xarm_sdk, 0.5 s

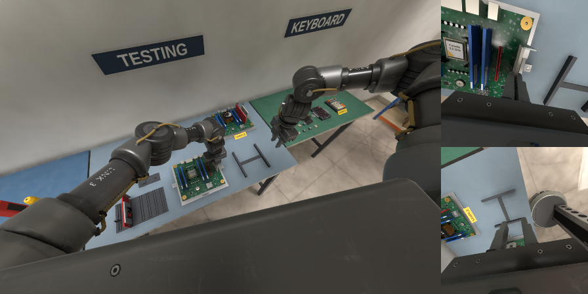R 438 -338 270, 0 0 -100, -99 -13 0, 28. L 484 -62 77, 0 0 -100, 20 -98 0, 4. Base. Camera 113 -13 814, 54 -11 -84, -20 -98 0
right.set_servo_cartesian([437.7, -337.6, 269.8, -179.9, 0.1, -82.6])
right.set_gripper_position(219)
left.set_servo_cartesian([483.8, -61.8, 77.1, 179.9, -0.1, 11.6])
left.set_gripper_position(28)
base.move(0.0, 0.0, 0.0)

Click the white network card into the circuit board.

right.set_servo_cartesian([441.8, -338.6, 268.1, -180.1, 0.2, -82.6])
left.set_servo_cartesian([483.2, -61.5, 77.0, 179.7, 0.5, 11.6])
left.set_gripper_position(105)
base.move(0.1, 0.0, 0.0)
